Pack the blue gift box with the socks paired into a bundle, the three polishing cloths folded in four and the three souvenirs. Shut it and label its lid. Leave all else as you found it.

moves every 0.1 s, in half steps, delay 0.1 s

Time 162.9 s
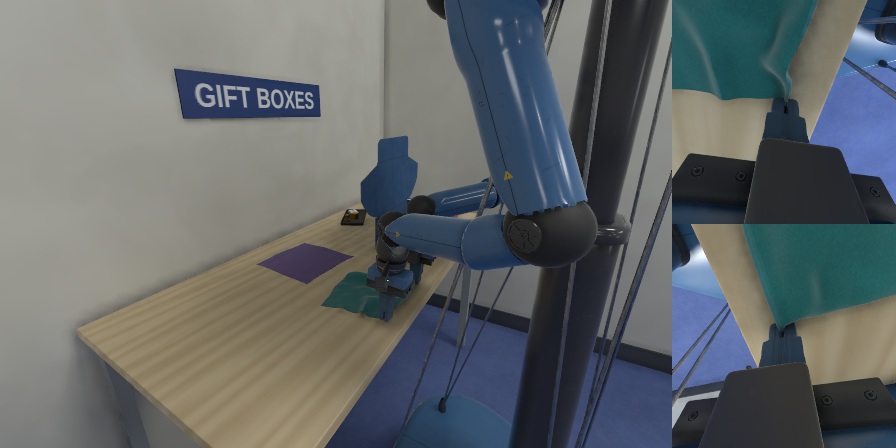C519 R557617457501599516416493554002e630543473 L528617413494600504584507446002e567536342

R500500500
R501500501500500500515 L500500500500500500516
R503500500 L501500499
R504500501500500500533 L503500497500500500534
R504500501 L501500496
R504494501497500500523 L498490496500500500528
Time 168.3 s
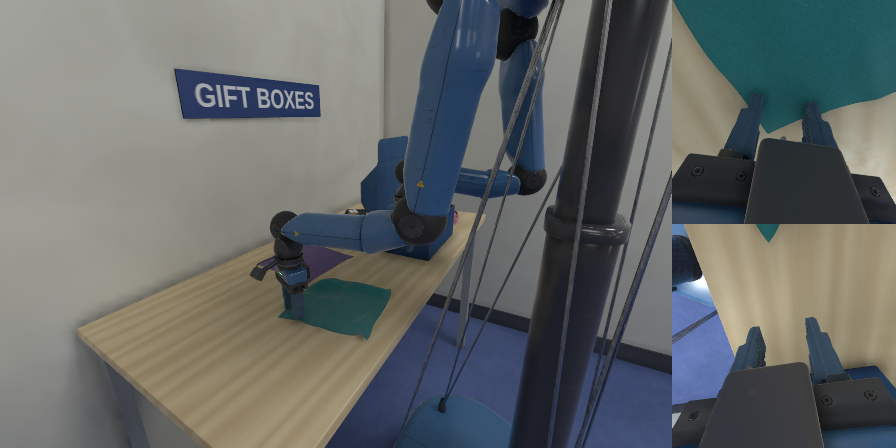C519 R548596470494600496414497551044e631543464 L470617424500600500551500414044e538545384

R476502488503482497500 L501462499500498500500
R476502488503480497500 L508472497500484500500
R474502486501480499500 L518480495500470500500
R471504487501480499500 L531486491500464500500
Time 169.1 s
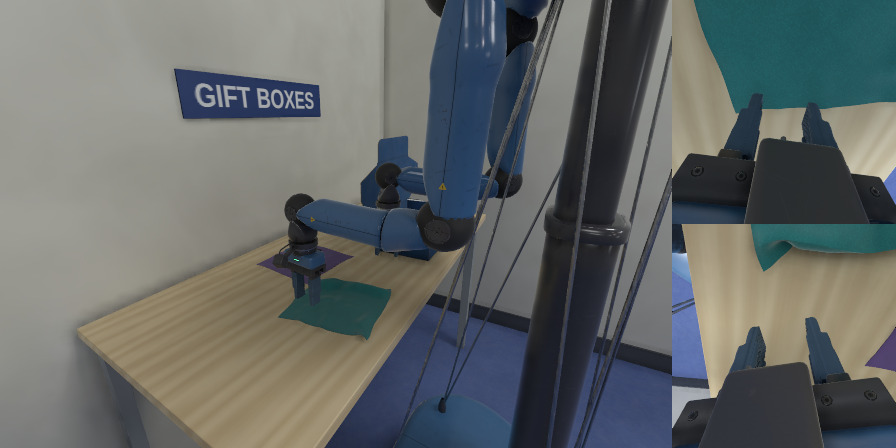C519 R536598465499600499403499523044e617546467 L482607421499600500579500438044e548546378

R469504487503480497500 L559494487501464499500
R467506488503478500500 L552496489500464497500
R464506488501474501500 L545498493499464499500
R462506488501472501500 L537500496500464500500
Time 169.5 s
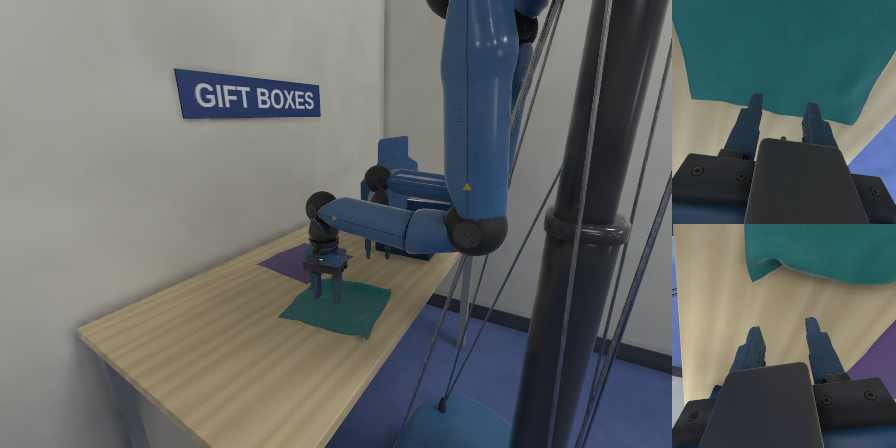C519 R530599462500600500400500509044e609546466 L493606418500600500591500459044e558545372

R459508488503472503500 L531500499500466500500
R457508487503472503500 L530502503501466499500
R456510486503474503500 L530504506501466499500
R453510486503474503500 L528504505500466500500
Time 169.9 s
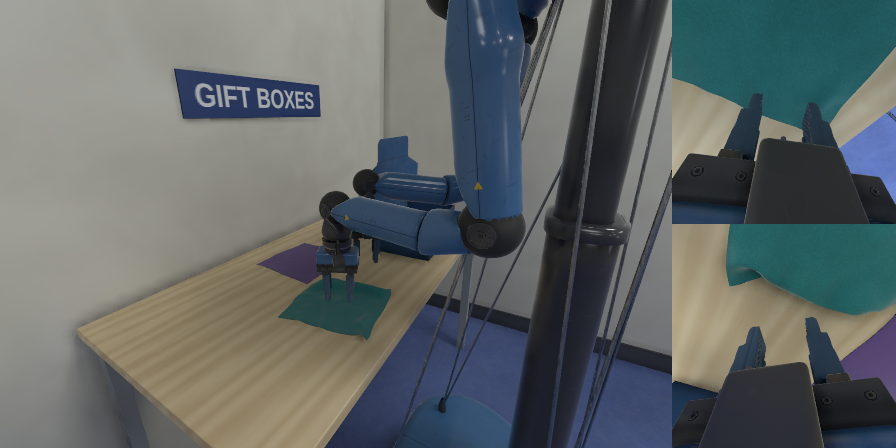C519 R519601459498600502401499485044e601545466 L501606418500600500599500488044e562544367

R453510486501472501500 L528504505500464500500
R453510486501472501500 L528506508500464500500
R450512486503472503500 L527506509500466500500
R450512486503472503500 L527506509501466499500
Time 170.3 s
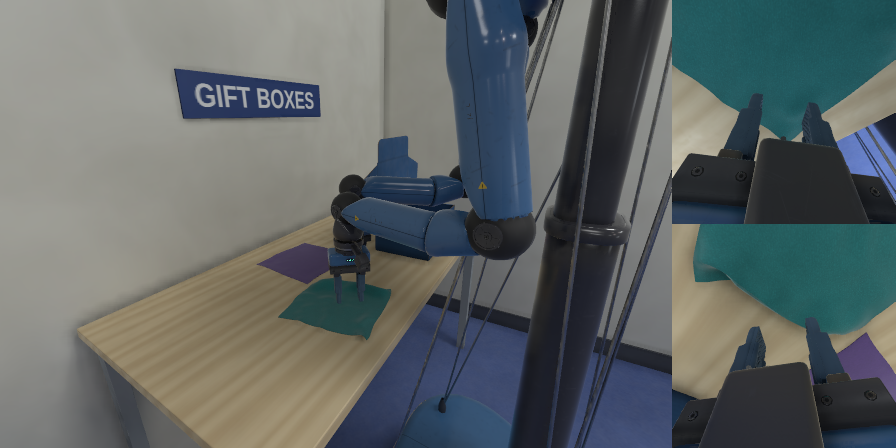C519 R510603456497600503406498467044e591544464 L507607419500600500599500512044e564543363

R452512487501474501500 L527506509501464499500
R452512487501474501500 L527506509500464500500
R452512487503472503500 L526506511500466500500
R453510488503472503500 L524506509500466500500
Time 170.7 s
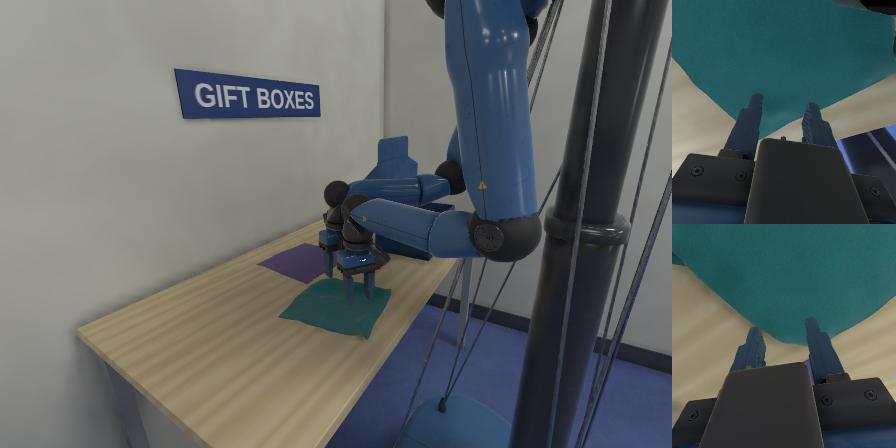C519 R498607453495600504416498446044e581541462 L513609422500600500591501541044e564543360

R456510488503474503500 L524506509501466499500
R459510488501472501500 L523506511501464499500
R459510488501472501500 L521506509500464500500
R460510490503474503500 L519506509500466500500
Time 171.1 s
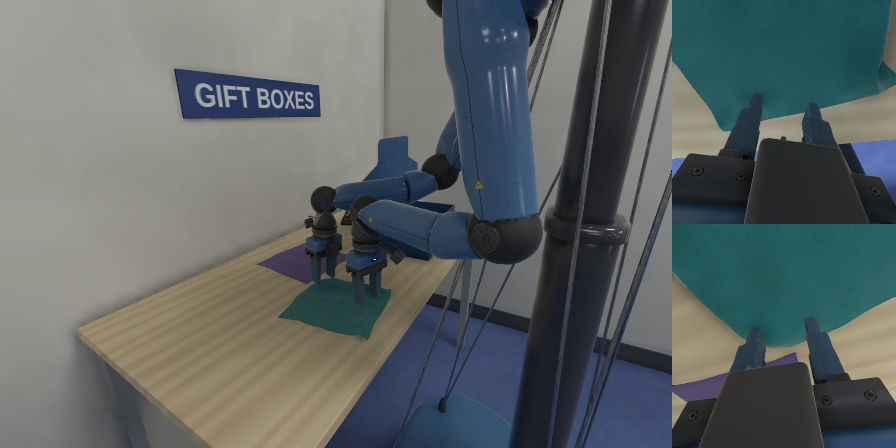C519 R488609451493600505430499429044e571536460 L518610424500600500577500564044e562542358

R464510491503474503500 L517506508501466499500
R467508491501472501500 L517506508501464499500
R470506491501472501500 L516506507500464500500
R474504492503472503500 L514504505500466500500
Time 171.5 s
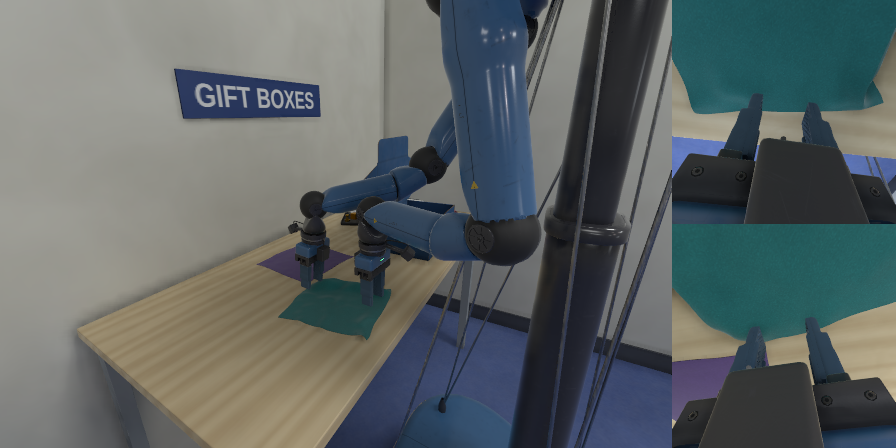C519 R480611449491599505446499416044e562531458 L522612426500600500557500582044e561542356

R480504495503474503500 L511502505500468500500
R489502497501484501500 L506500503500480500500
hold
hold
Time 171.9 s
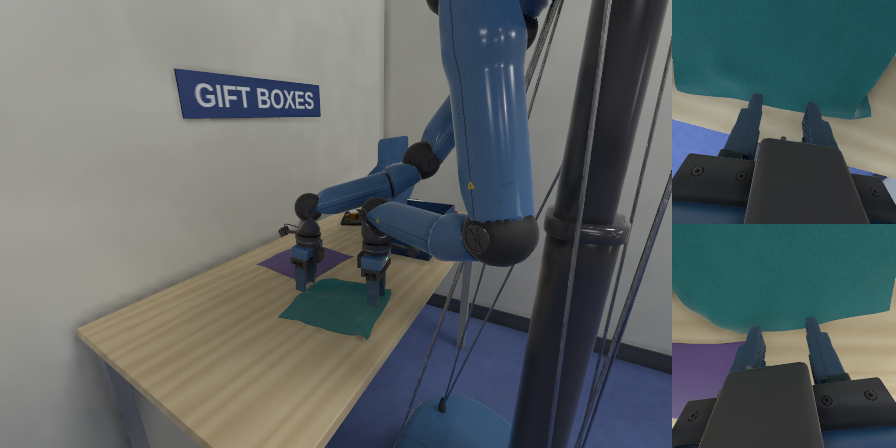C519 R476612448489599505460500409044e557528457 L524612426500600500541500591044e560542356

hold
R501508501 L503508500
R502516504500502500500 L501516501
R502520504 L500522500500502500500
R502520504500502500500 L500522500
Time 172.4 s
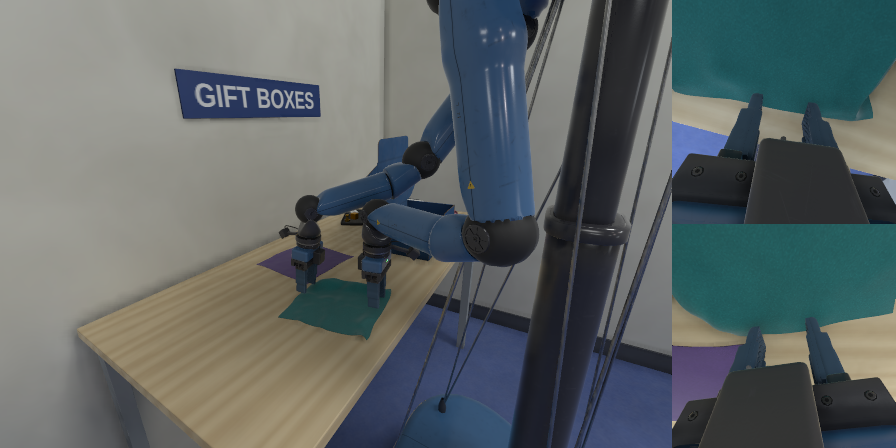C519 R477614448489599505459500409044e557528457 L524614427500600500541500591044e560542356

R502518504 L500520500500502500500
R500514503499502501500 L500516500
R500510500 L501512501
R500508500 L501508501
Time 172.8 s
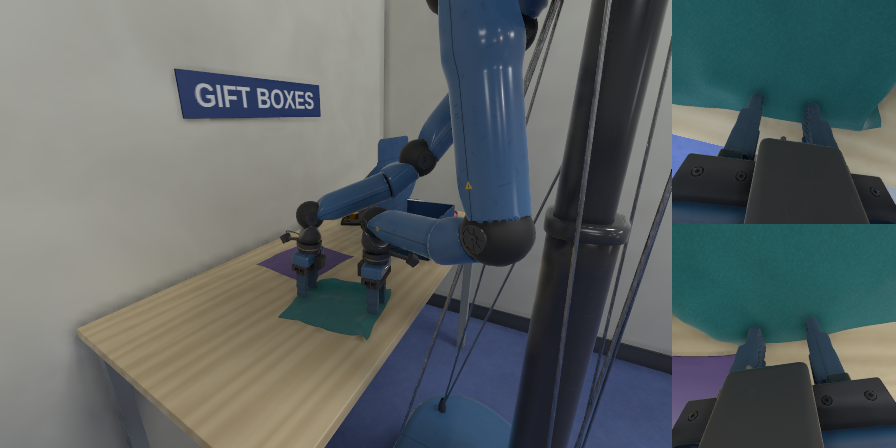C519 R477618449489599505458500409044e555526458 L524619426500600500542500591044e559543357

R500506500 L500504500
R500504500 L500504500
hold
hold
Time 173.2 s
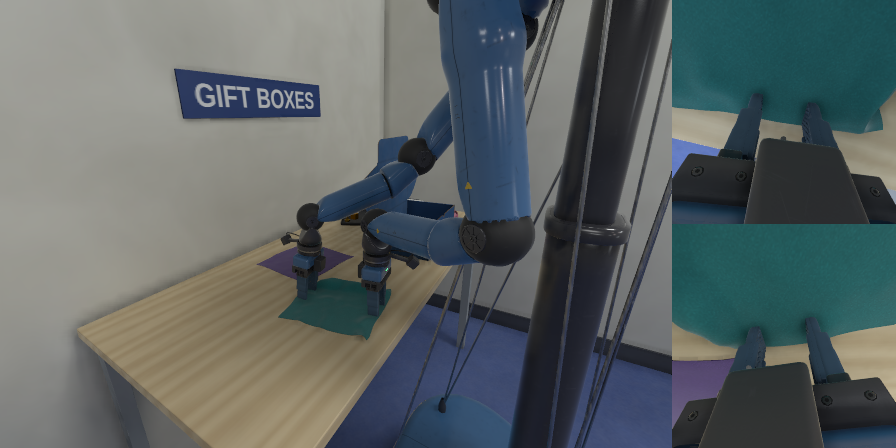C519 R477619449489599505458500409044e554526457 L524619427500600500542500591044e559543357

R500504500500500500490 L500504500500500500492
R500504500500500500490
R500502500500500500490
hold
hold
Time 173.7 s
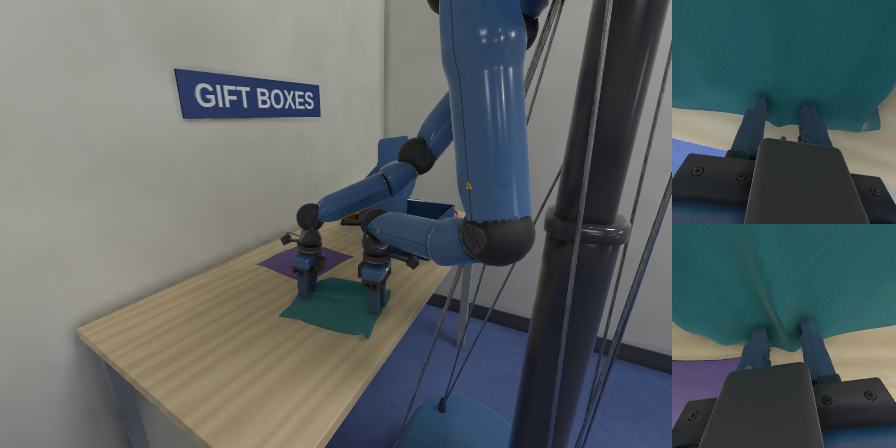C519 R477619449489599505458500409034e554525457 L524619427500600500542500591036e559543357

L499504499
R501504501500500500494 L499504499500500500492
hold
hold
hold
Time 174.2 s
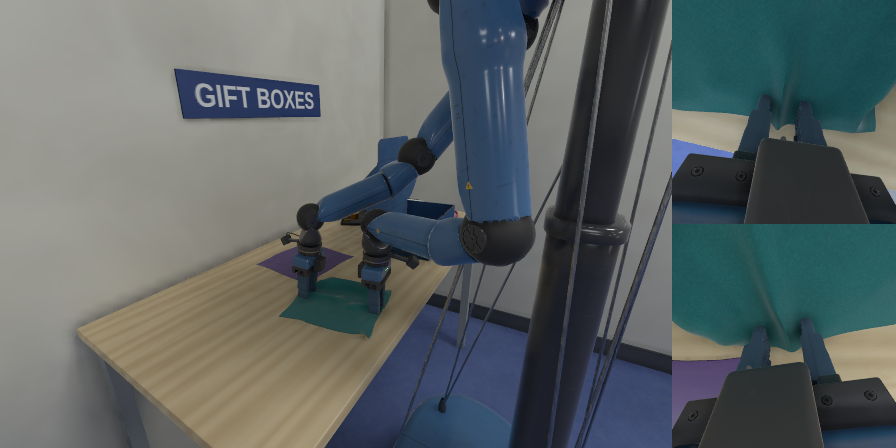C519 R477619449489599505457500409032e554526457 L524619427500600500542500591028e559543357

R500502500500500500492 L500504500499500499493
hold
hold
hold
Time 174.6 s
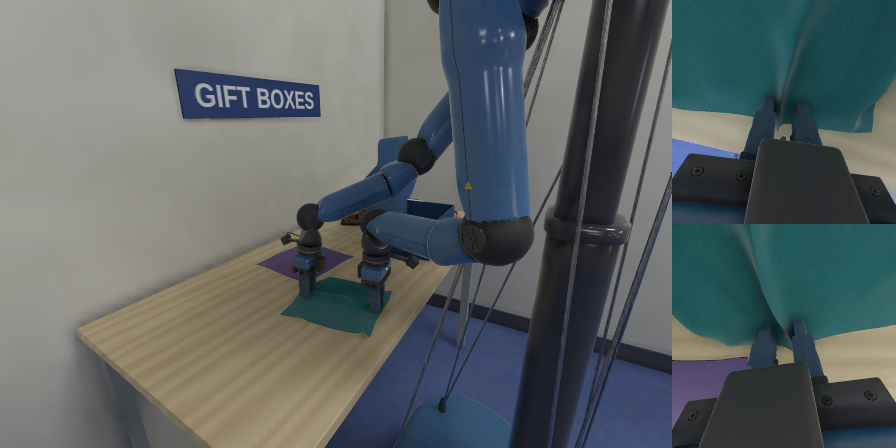C519 R477619449489599505457500410021e554526457 L524619427500600500542500591021e559543357

R500502500500500500492 L499504499500500500492
hold
hold
hold
R501502501500500500494 L501504499500500500493
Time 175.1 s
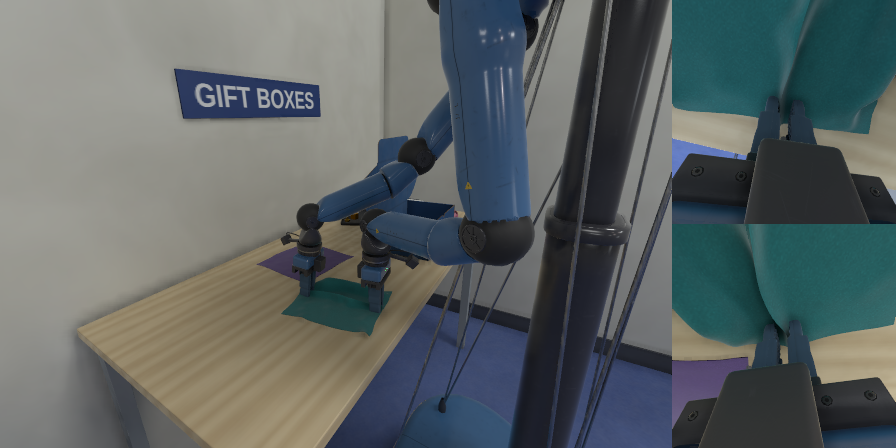C519 R477619449489599505457500410013e554526457 L524619427500600500542500591013e559543357

R501502501500500500494 L501504499500500500493
R501502501500500500495
hold
L500504500500500500495
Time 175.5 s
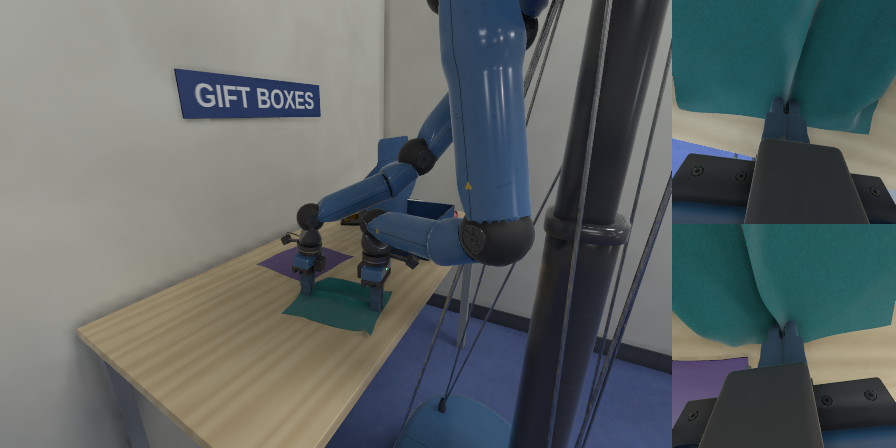C519 R477619449489599505457500410004e554526457 L524619427500600500542500591003e559543357

hold
R500502500
hold
L500502500
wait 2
R498492496500504500500 L494492489500506500500
R494482492500510500500 L487484476500512500500
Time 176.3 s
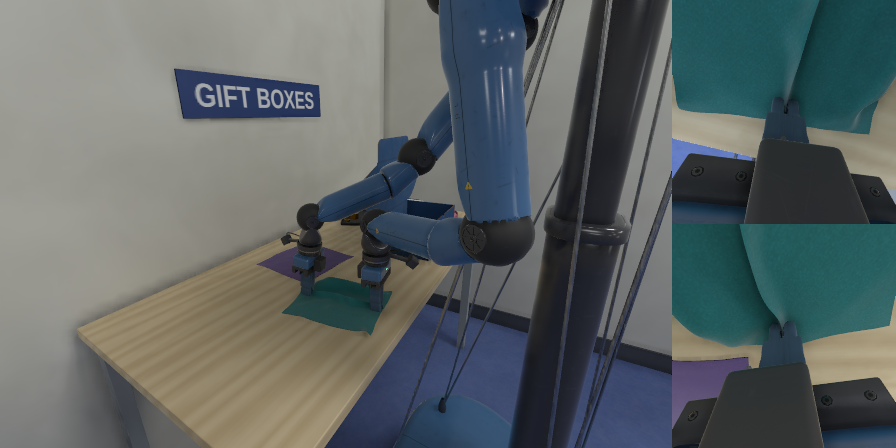C519 R477619449489599505457500410002e554526457 L524619427500600500542500591002e559543357

R491476489500512500500 L484476471500512500500
R491474486500512500500 L484474468499512501500
R490472488500512500500 L481472468499512501500
R493470490499512499500 L479470467499512501500
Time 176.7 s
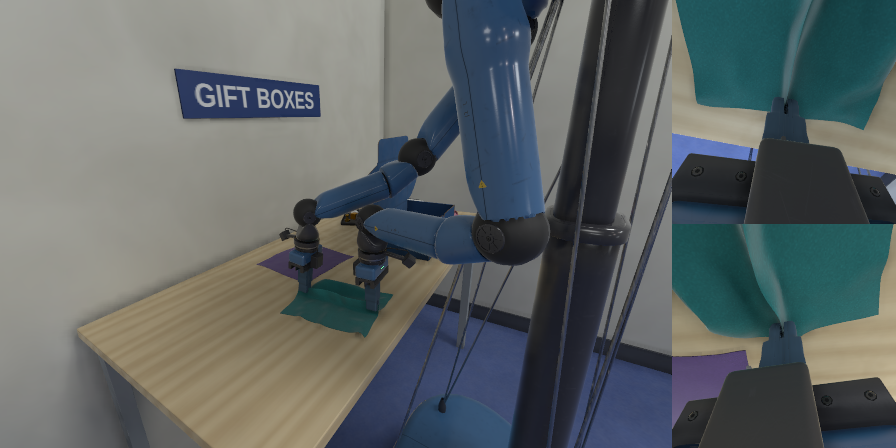C519 R475615447489599506450500413002e554526456 L521615421500600500550500587002e564542355

R493466493497514500500 L477466467499514501500
R493464493496518502500 L477462467496518502500
R491460495494518500500 L474458467494518503500
R491456495494518500500 L469456468496518504500
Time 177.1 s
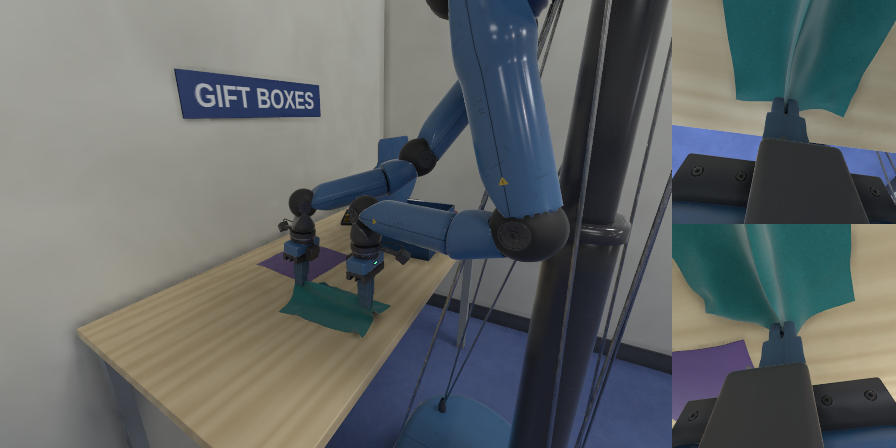C519 R473607445489599505441498419002e555526456 L516607414500600499559501581002e570540355

R493456496494518500500 L470458471496518504500
R494460497494518500500 L470460474494518503500
R493460502496516499500 L470460477496516502500
R492462503496514499500 L471462481497514503500
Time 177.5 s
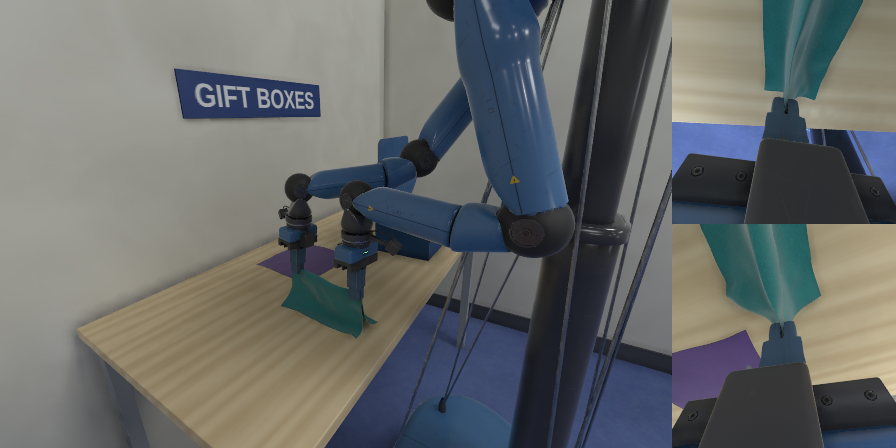C519 R472598444490599503430495428002e555527456 L509598407497600497570504572002e573540358

R492464503494514500500 L471464484497514503500
R492466503496514502500 L471466487497514503500
R493470502497514500500 L474470489497514503500
R494476503497512500500 L480478492497514503500
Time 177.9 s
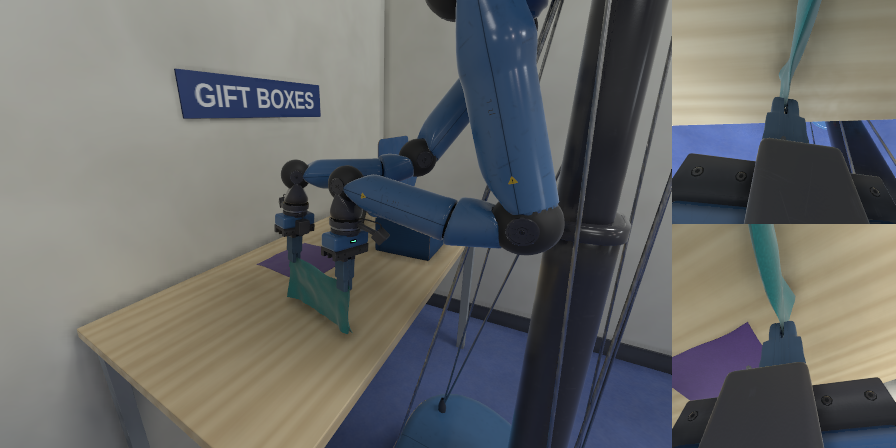C519 R470590444490599500423492436002e555526457 L503590403495600496577507564002e572541363

R497488503497508500500 L489488495
hold
hold
hold
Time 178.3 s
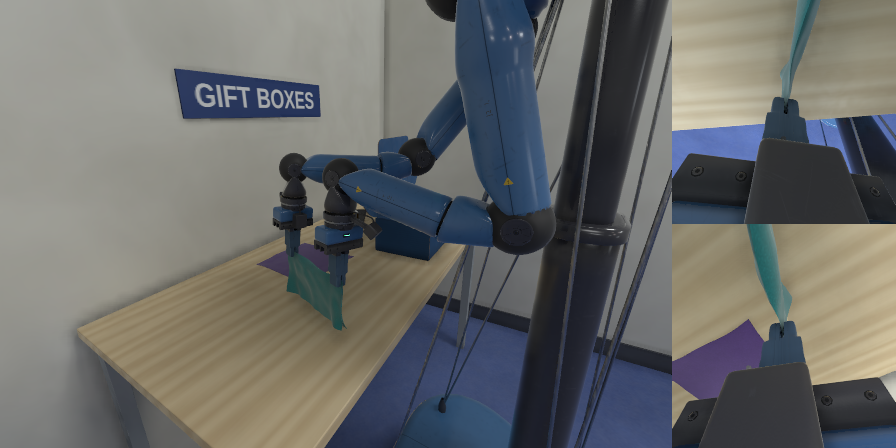C519 R469587445490599499419491441002e554526458 L500587402493600495580508559002e571542364

hold
hold
hold
R500498500
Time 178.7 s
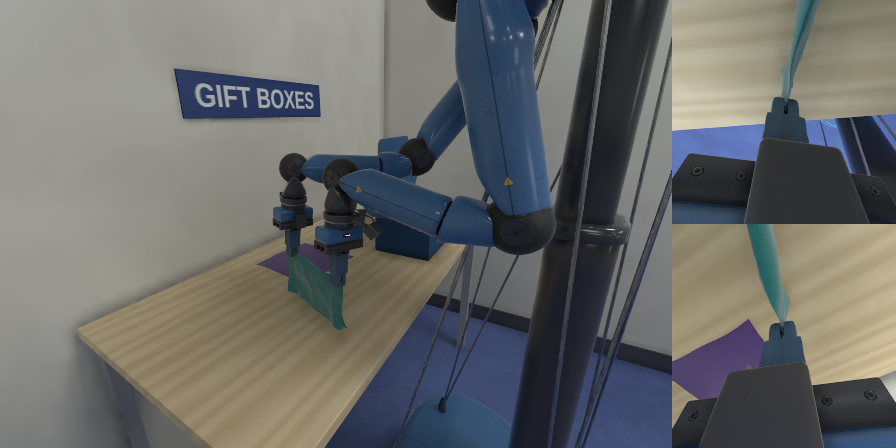C519 R469587445490599499419491441002e554526458 L500587402493600495580508559002e571542364

hold
hold
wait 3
R512512508497500497500 L512510508
R523524516496500496500 L523522516
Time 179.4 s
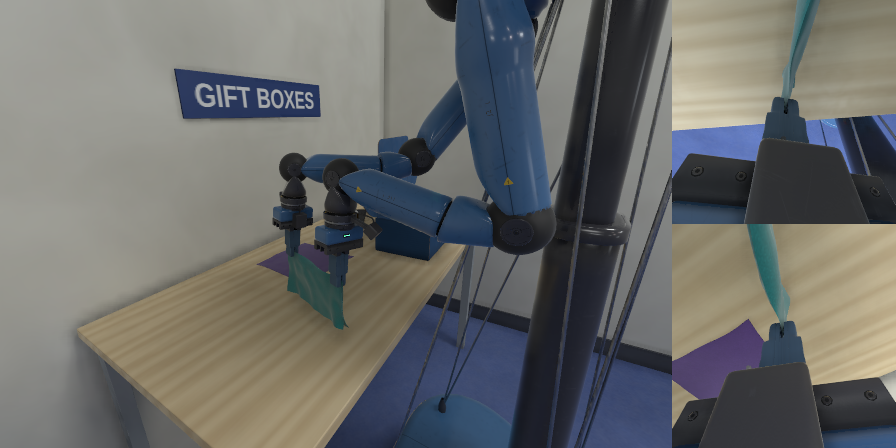C519 R469587445490599499419491441002e554526458 L500587402493600495580508559002e571542364

R530530520494500497500 L530528520
R533530523494500497500 L533530523
R533530526496500499500 L535532525500502500500
R532532525 L535532525499502501500
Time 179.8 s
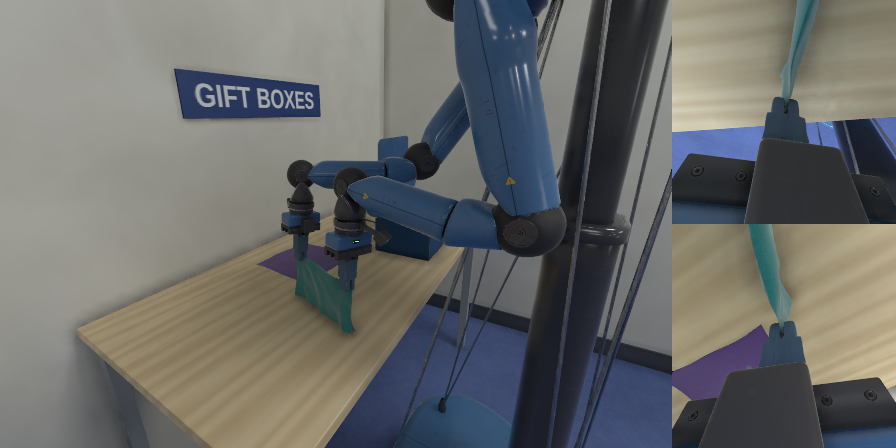C519 R474592448492600496419491441002e559530461 L505592406493600495580509559002e572541359

R535534525499500501500 L536532526499500501500
R536534526497500503500 L536532526500500503500
R537534527 L535532527500500503500
R537532527499500504500 L537532527499500501500
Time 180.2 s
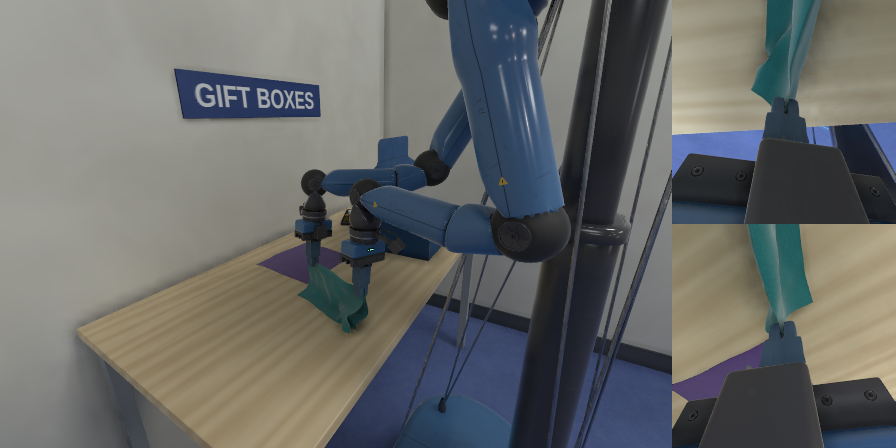C519 R483600455491599493420489441002e567535464 L514600412491599493580511558002e568540353

R540534527 L539534529499500501500
R542536529499502501500 L540536530499500501500
R543538533497502503500 L543536533499500501500
R543538533 L543536533499502501500
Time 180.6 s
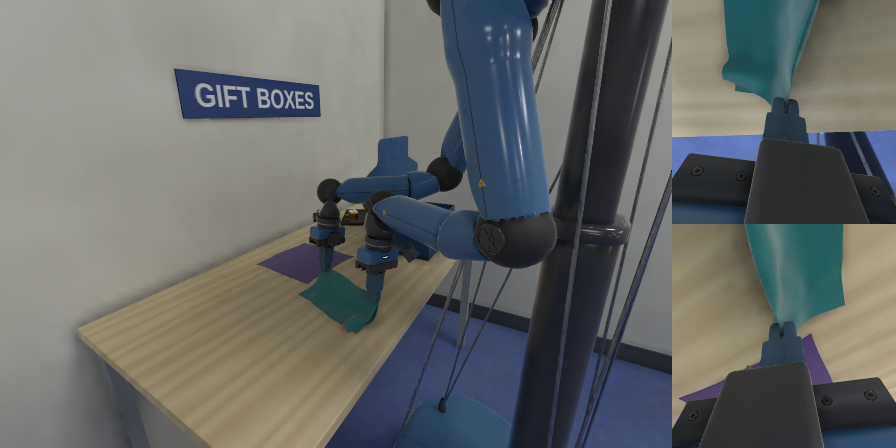C519 R491608461489599492420487442002e577539466 L522608418489599492580514559002e561541351

R542536531497500503500 L542534531499502501500
R537530527 L537530527499500501500
R529522522499500504500 L530522520500500503500
R519514515499500504510 L520514514500500503510
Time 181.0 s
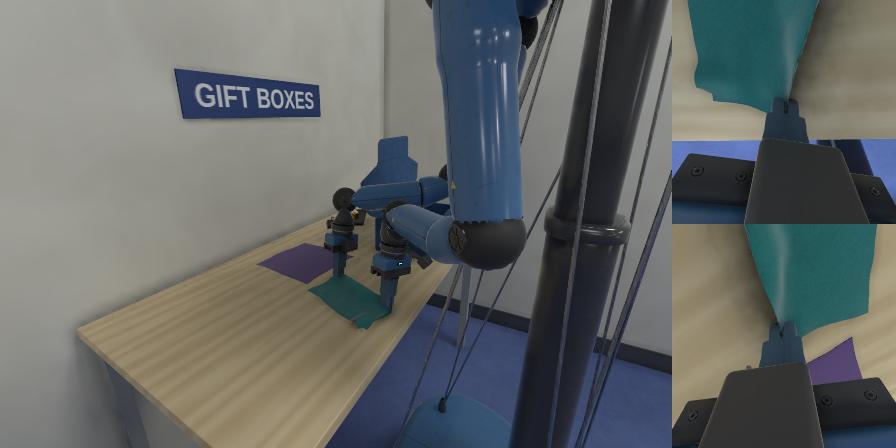C519 R500615467487599490420484442002e586543468 L531615425487599490580516558002e553542353

R511508505499500501508 L510508507499500501508
R503502503
L501500501
hold
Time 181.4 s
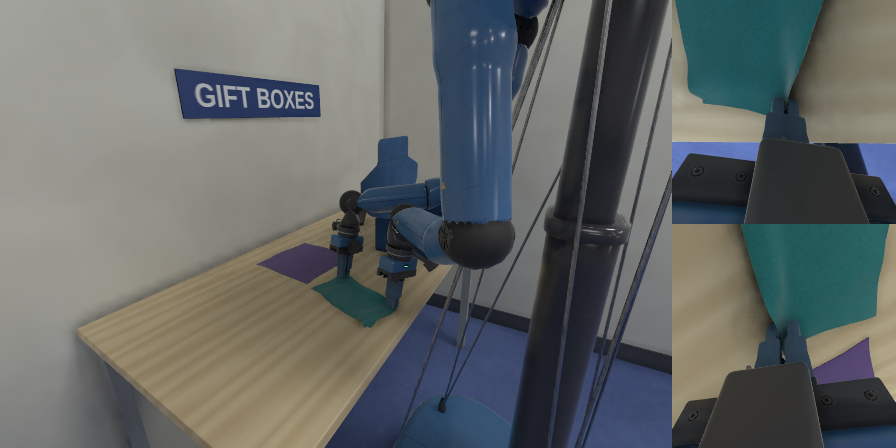C519 R503617469485598490420482442012e590543468 L534618427485598490579518558002e551543355

hold
hold
hold
hold
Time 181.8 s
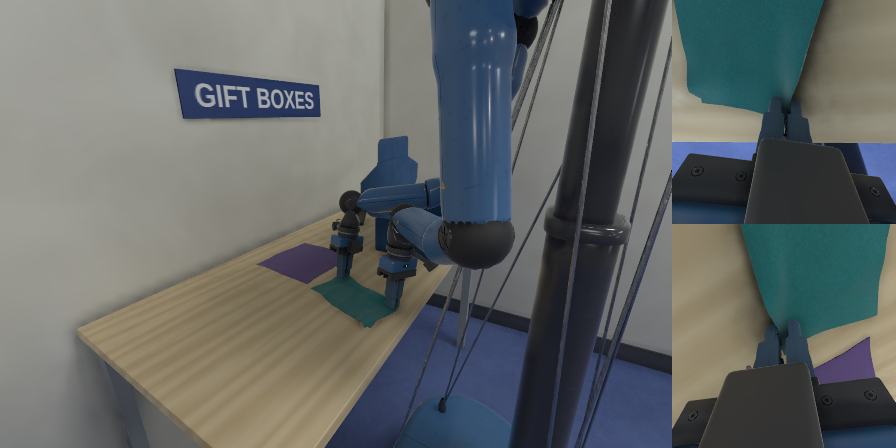C519 R503618470486598490420482442010e589543468 L534618427486598490580517558010e551543355

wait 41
R501500499500500500510 L500498500500500500510
R503500500 L501498501
R504498504500500500520 L504498504500500500520
R506496506 L507498504
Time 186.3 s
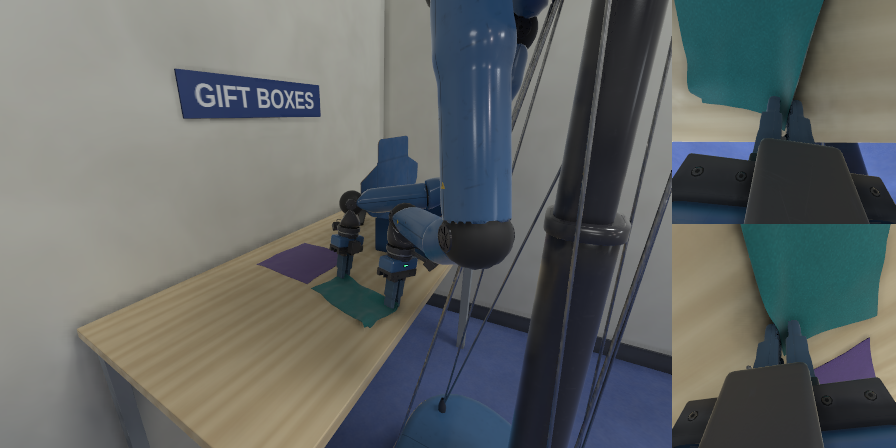C519 R503618469486598490420482442010e590543468 L534617427486598490580517558010e551543355

R509496505500500500526 L509498505500500500530
R510496507 L509496505
R510494507 L509494505500500500507
R509488505501500499500 L510486507501500499500
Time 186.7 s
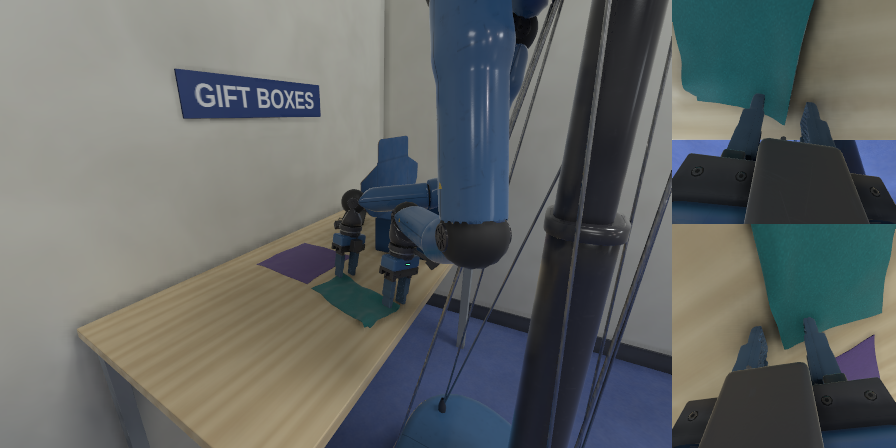C519 R505617471486598490420482442040e592544469 L536617428486598490580518558040e550543356

R510480507503500497500 L512480508501500496500
R512472508504500496500 L512472508501500496500
R513466510503500494504 L510466510503500497500
R510468507501500496500 L510468507503500497500
